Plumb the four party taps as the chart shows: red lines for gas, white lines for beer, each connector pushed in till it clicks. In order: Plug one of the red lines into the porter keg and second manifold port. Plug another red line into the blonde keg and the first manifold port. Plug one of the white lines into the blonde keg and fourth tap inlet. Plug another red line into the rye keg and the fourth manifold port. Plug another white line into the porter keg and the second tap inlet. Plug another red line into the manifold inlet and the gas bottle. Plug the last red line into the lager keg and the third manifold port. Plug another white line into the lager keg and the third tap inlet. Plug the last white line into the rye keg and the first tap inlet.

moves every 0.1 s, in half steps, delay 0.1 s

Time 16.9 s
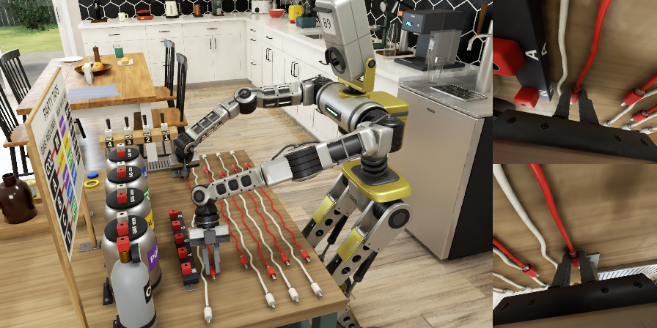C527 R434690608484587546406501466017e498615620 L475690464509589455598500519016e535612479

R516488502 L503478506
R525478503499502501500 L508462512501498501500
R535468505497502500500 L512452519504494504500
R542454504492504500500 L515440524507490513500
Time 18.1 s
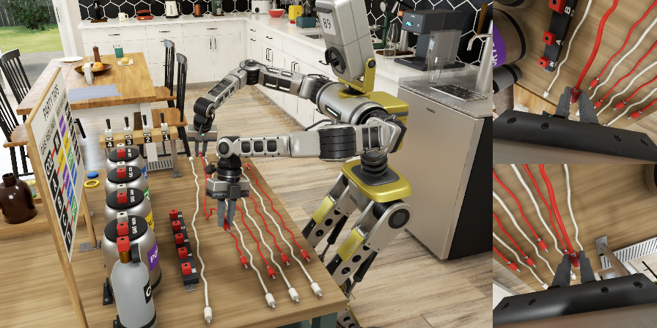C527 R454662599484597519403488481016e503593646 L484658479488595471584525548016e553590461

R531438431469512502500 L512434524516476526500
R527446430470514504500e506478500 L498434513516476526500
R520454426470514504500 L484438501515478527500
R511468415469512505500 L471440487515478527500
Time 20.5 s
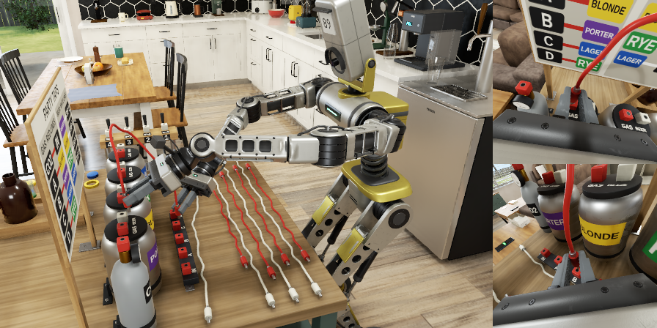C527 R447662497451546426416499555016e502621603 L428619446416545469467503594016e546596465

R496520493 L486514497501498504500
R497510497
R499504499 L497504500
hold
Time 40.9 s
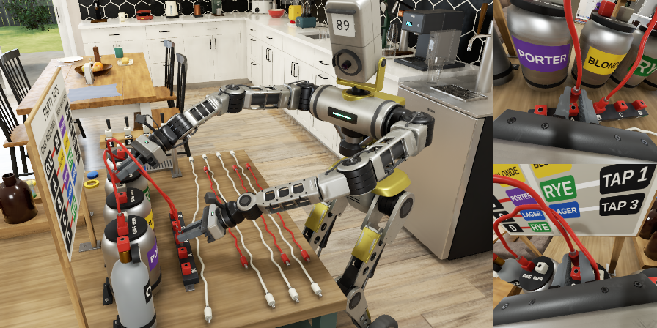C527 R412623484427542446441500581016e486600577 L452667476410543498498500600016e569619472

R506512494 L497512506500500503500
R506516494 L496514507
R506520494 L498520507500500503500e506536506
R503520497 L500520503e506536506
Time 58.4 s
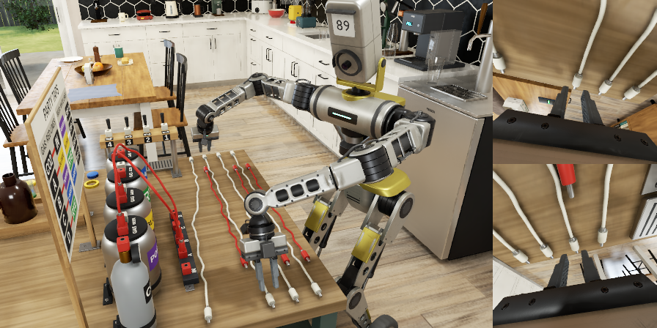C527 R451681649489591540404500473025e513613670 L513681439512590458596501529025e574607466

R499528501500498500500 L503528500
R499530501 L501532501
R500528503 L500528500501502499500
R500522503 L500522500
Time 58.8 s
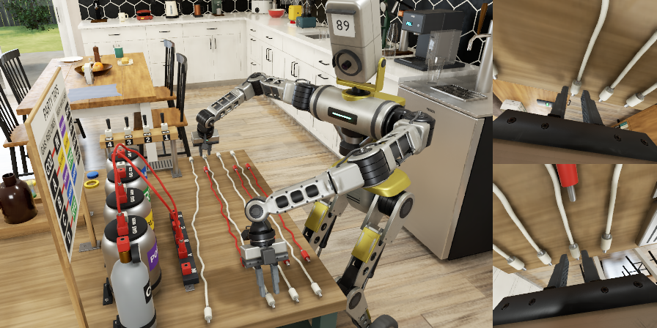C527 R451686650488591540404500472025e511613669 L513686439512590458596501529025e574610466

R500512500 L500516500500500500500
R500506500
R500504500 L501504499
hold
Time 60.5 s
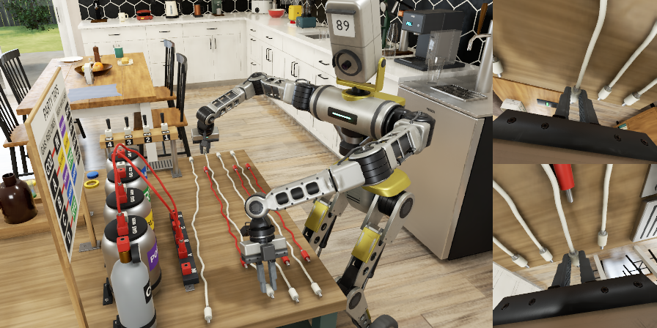C527 R451680648487591538403497475016e513613670 L512682441510591460595503531016e574608465

R496424473478520512500 L490452512508480523500
R495422472476522515500 L487454512508478526500
R495422472476524518500e514514506 L487454512509476527500
R492422472476524518500e508516503 L487454512509476527500
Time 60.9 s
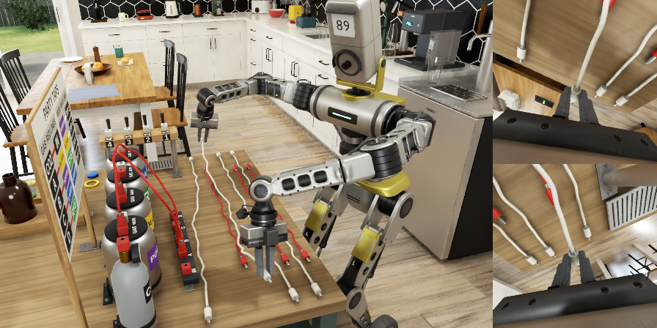C527 R450664642482595525402484491016e517614673 L510672443500594465587517545016e579602462

R491422470474524516500 L486454511508476528500
R492424472476524515500 L486456511508476528500
R492422472476522515500 L486452511509478527500
R489422471474522516500 L488454511509478527500
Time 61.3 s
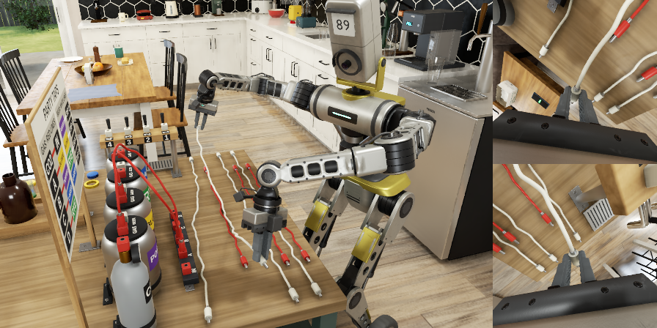C527 R449647636473596511405472512016e517616673 L507662446486594470573530562016e585597459

R482424470474524516500 L486454511509476530500
R474430470476524518500 L486454511509476527500
R460438469476522518500 L486452511509476527500
R446444469476522518500 L487452510509476527500
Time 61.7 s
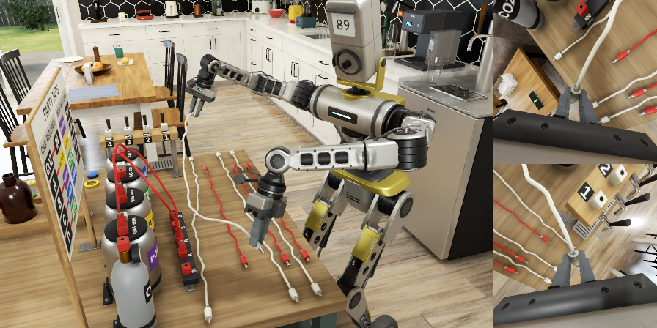C527 R444631629462592499413464534016e515614671 L504652448472592473554539575016e591594456

R439450467474524516500 L487452510508476528500
R434454469474524516500 L487452510508476528500
R430458470474524519500 L487452510508476528500e520482498
R429464469474522519500 L487452510509478527500
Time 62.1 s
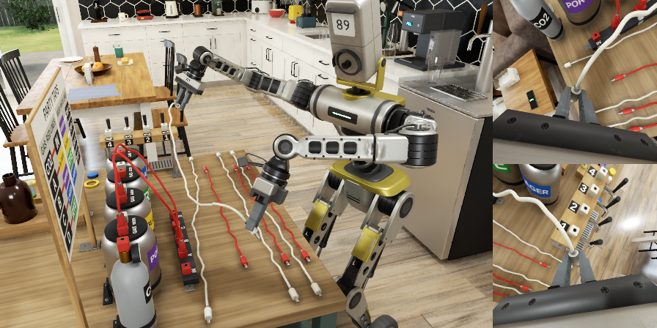C527 R431620623450586490425463555016e508609667 L501641450458586472530543585016e595591455

R426476466476522518500 L486454511509478527500
R423484466476524518500 L483456514509476527500
R420492465474524519500 L478464518508476528500
R420496465474524519500 L475468523508476528500
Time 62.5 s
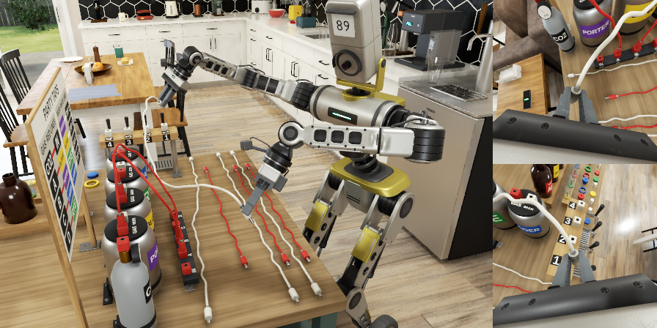C527 R415615615437576485441467574016e503605662 L498632453446578469506540591016e598588454

R420498465476524518500 L471474528508476528500
R420498468476524518500e475480468 L468478530509476527500
R420500468474522519500e473482465 L467484532509476527500
R421500473474522519500e471484461 L467482532508476528500
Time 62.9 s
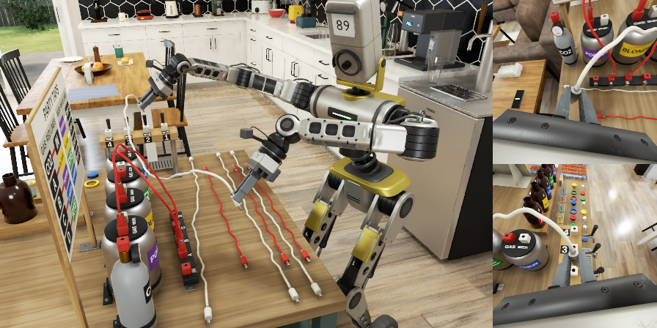C527 R397615608425565483459476588016e497602656 L492626459437568463482533593016e595588456

R420510480476524518500 L468482530509476530500
R420514485476524518500 L468482530509476530500
R424522490477522516500 L467482532509476527500
R431524494480520516500 L467482532509476527500
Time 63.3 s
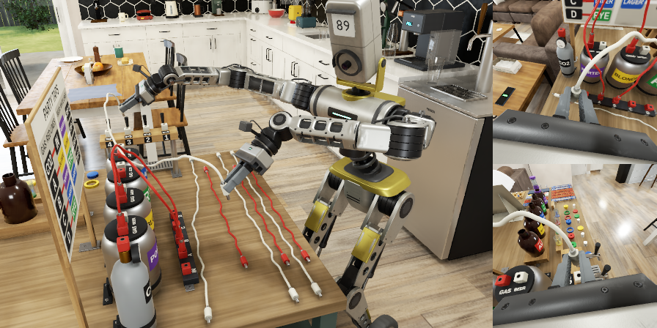C527 R380617604415552486477489597016e490599646 L485622466431557455459521589016e589589459

R443526499483516514500 L471482530508476528500
R458524499487512510500 L472482529506478527500
R473518498 L477484525507482521500
R486514497499504501500 L483490519505486517500e475496521
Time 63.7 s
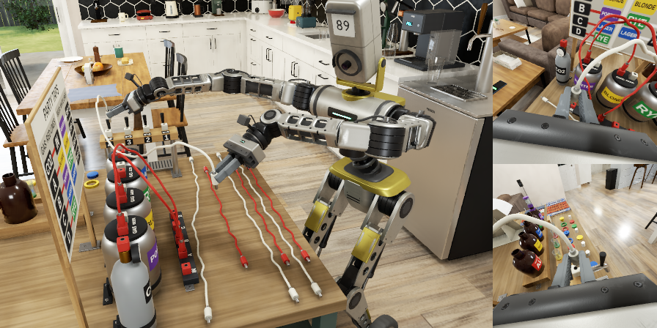C527 R369621603410543490488499599016e485601637 L478618472429546446443506582016e580590464

R494508500 L488494511503490511500e484496515
L494496506503494506500
R500502500
hold
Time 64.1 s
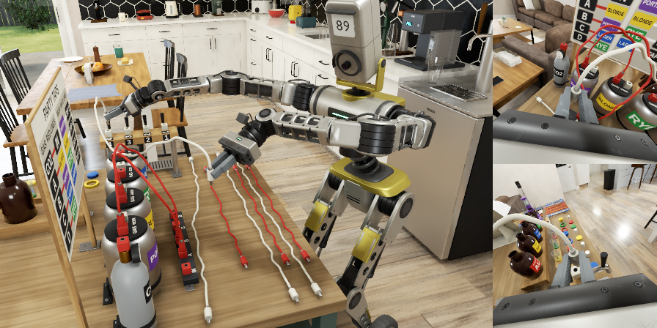C527 R368623603410543491490499599016e484602634 L476617475430542443437500578016e576590467

hold
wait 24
R500502497499500501500
R499506496498500504500
R499512493498500504500
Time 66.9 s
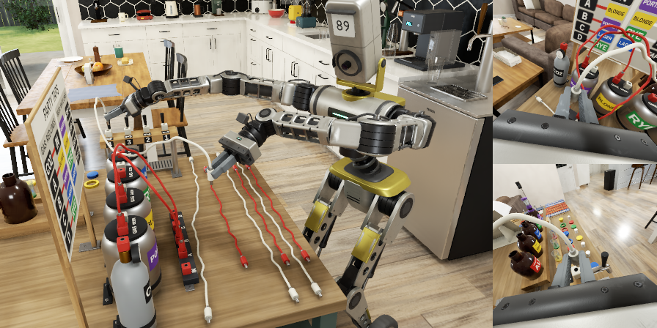C527 R368623602410542491490500599016e484602634 L476617475430543443437500578016e576590467

R500516492498498504500
R500518492
R499518496500500503500
R499518496
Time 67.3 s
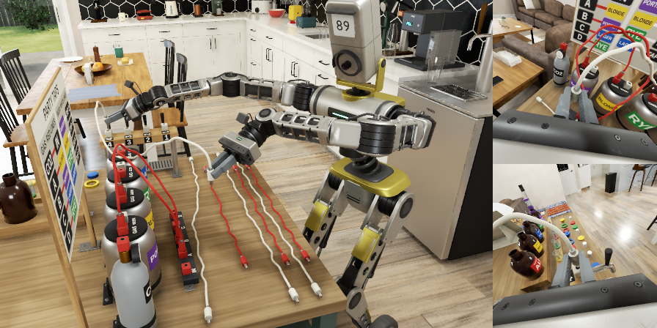C527 R367627601409539490489500599016e484603635 L476617475430543443437500578016e576590467

R500522497
R500522500499500499500
R499528501
R497534500500500494500
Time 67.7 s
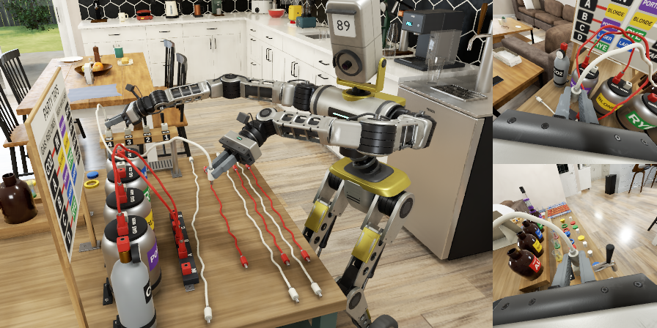C527 R367630601408538490489501599016e484605634 L476617475429542443437500578016e576590467

R497534500
R497540500
R497544500502500493500 L494502500
R497536500
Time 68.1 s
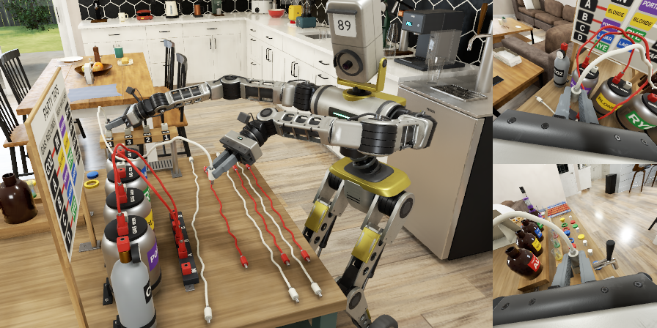C527 R367632601408538489489501599016e484606634 L477617475429542443437500578016e576590467

R497538500503500492500
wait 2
R497532500502500493500
R499526499
R499516499500500497500
R500508500500500500500
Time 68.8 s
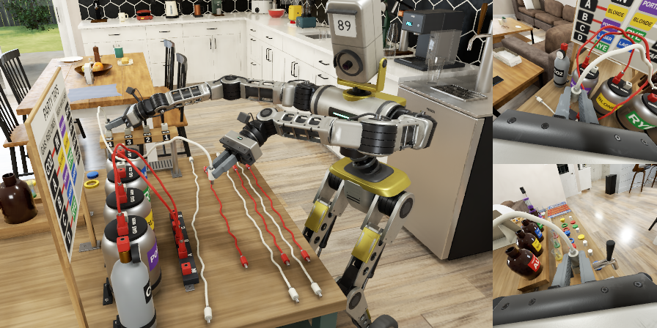C527 R367632601408538489489501599016e484606634 L477617475429542443437500578016e576590467

R500504500
R499500499500498500514
Re503492500
hold
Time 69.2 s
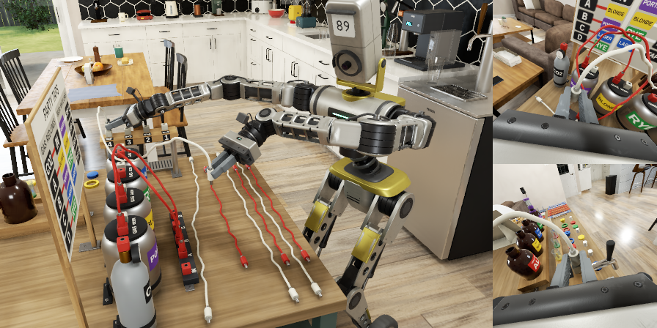C527 R367632600408537489488501599030e484606635 L476617475430543443437500578016e576590467

hold
hold
hold
R508496503
R518492502
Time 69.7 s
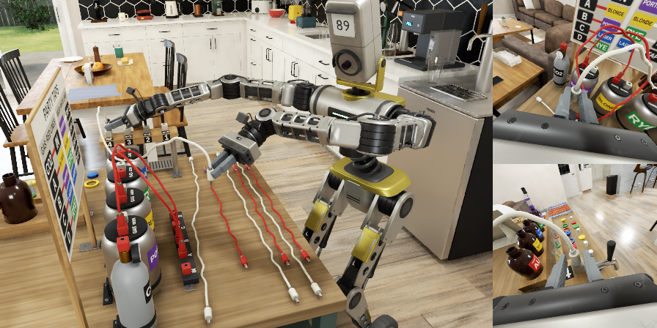C527 R367632600408537489488501599030e484605635 L476617475430543443437500578016e576590467

R531484504
R542478507
R554470510
R562464510
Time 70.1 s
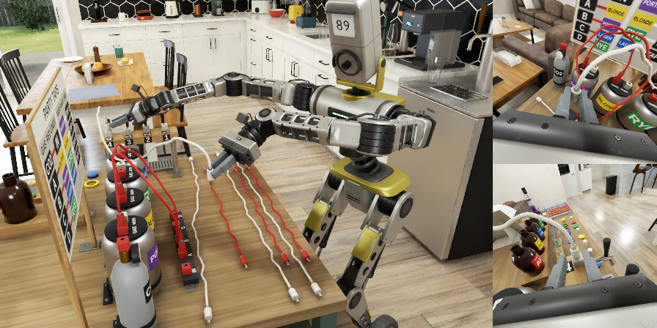C527 R374629601408537489488501599030e488605642 L476617475430543443437500578016e576590467

R570458513
R577454517
R584456522
R589462523
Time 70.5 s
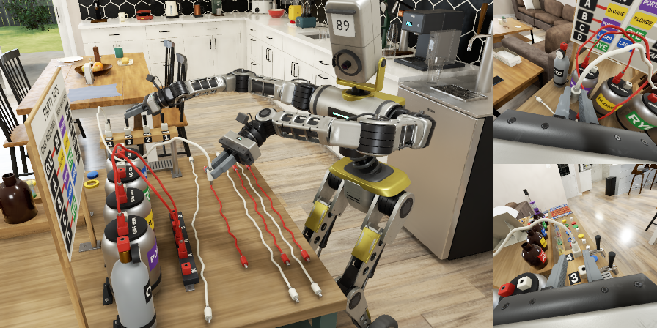C527 R388620604408537489488501599030e496605655 L476617475430543443437500578016e576590467

R590468525
R587472525
R573478522
R558482517
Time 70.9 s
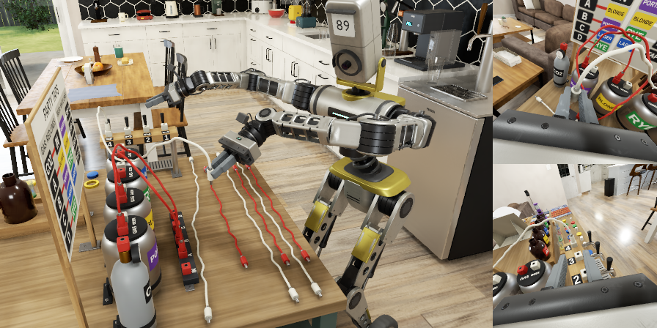C527 R408613609408537489488501599030e507609666 L476617475430543443437500578016e576590467

R535490511
R518496505
hold
hold
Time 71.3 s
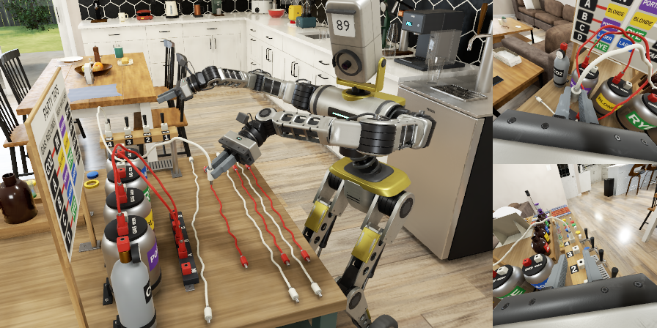C527 R416610612408537489488501599030e512611670 L476617475430543443437500578016e576590467

hold
R500500500 B500500497
B500500488
B500500474
R500500503 L500500503 B500500461
